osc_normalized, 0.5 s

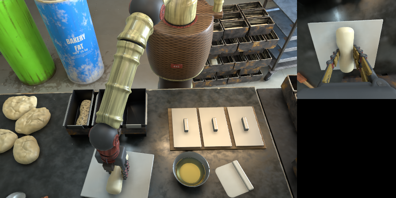R 812 -198 42, -1 0 -100, 5 100 0, 45. Camera 1139 -6 946, -60 -10 -80, -11 99 -4

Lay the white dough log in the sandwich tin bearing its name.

[0.003, 0.000, 0.039, 0.000, 0.000, 0.000, 0.39]
